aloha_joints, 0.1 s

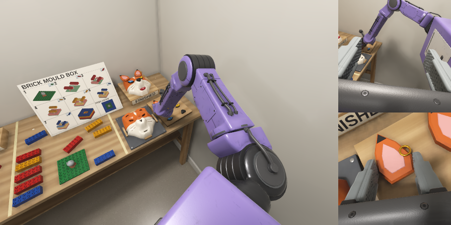R joints 110 28 2 87 10 37 148, 623 -471 35, 68 -38 -63, -49 -87 0, 53. L joints 146 106 64 121 143 90 -84, 330 258 508, 0 -100 -7, -100 0 -1, 94. Torso joints 805. Base. Head -45 48. Camera 106 -55 699, 48 -47 -74, -70 -71 0
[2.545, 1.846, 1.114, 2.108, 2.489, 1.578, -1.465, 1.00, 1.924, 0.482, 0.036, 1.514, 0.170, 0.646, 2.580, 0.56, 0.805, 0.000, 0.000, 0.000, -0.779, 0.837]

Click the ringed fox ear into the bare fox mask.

[2.545, 1.846, 1.114, 2.108, 2.489, 1.578, -1.465, 1.00, 1.941, 0.482, 0.031, 1.526, 0.176, 0.644, 2.575, 0.46, 0.805, 0.000, 0.000, 0.000, -0.778, 0.837]
